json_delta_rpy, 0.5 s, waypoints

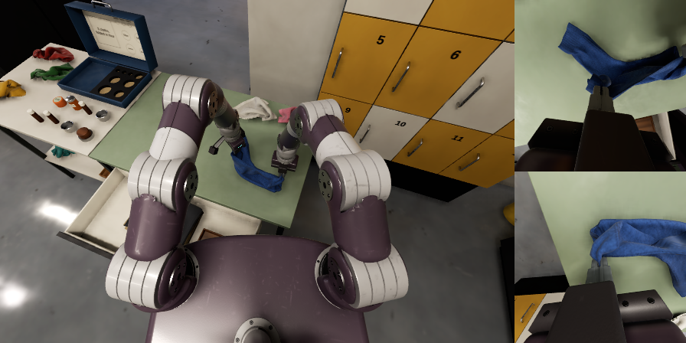R 483 -106 184, 0 0 -100, 26 97 0, 3. L 550 84 264, 18 -4 -98, -79 -60 -12, 3. Base. Head 0 60. Camera 11 0 1025, 50 0 -87, 0 -100 0

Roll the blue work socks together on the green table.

{"right": {"position": {"x": -0.2, "y": -0.2, "z": 0.0}, "rotation": {"roll": -0.1, "pitch": 0.0, "yaw": -0.1}, "grip": 0.00}, "left": {"position": {"x": 26.6, "y": 7.2, "z": -36.9}, "rotation": {"roll": 3.2, "pitch": -4.7, "yaw": -10.0}}, "base": {"forward": -0.1, "left": 0.0, "turn_left": 0.0}}
